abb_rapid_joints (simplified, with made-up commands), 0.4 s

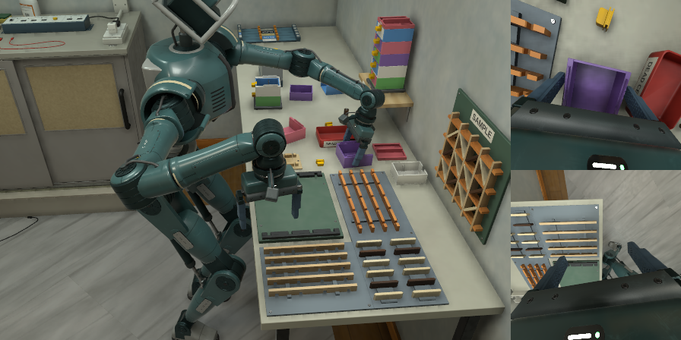R joints 108 90 -86 104 -84 111 -101, 343 -488 246, 0 0 -100, -90 -43 -1, 110. L joints 76 20 -85 58 91 -92 -123, 537 128 29, -24 -8 -97, -33 94 0, 108. Torso joints 361. Base. Camera 456 -1285 960, -14 80 -59, 99 17 -1
T_ROB_R: MoveAbsJ [108.2,90.2,-86.2,103.6,-84.5,111.1,-100.9], v10, fine, tool0;
T_ROB_R: g_MoveTo 110.0;
T_ROB_L: MoveAbsJ [76.4,19.5,-84.7,57.9,90.8,-91.8,-122.8], v10, fine, tool0;
T_ROB_L: g_MoveTo 107.7;
Set_torso [360.6];
Set_base [0.0,0.0,0.0];

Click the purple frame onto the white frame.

T_ROB_L: g_MoveTo 85.5;
Set_base [-0.1,0.0,0.0];
